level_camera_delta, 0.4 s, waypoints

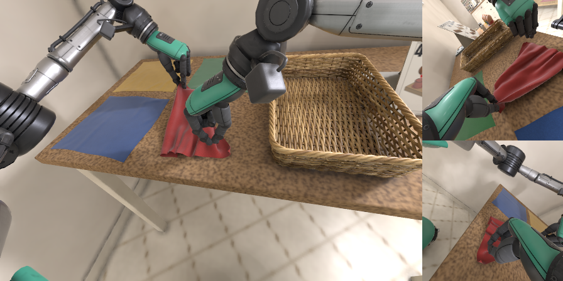R -32 248 230, 0 100 -1, -98 0 22, 0, tips 13 42 122, 18 53 125, 7 45 63, -10 43 56, -22 41 51. L -121 244 462, 0 100 0, -98 0 21, 0, tips 15 -40 126, 18 -54 126, 7 -45 63, -10 -43 56, -22 -42 51. Base. Head 22 28. Camera 1098, -10 73 67, 99 14 0

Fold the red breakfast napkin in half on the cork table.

R437499514501500501525t501476501i498521501m500499511r500498510l501498508 L499501500500500499501t501482494i501516494m500500501r500500500l500500500 B500500500 E500500
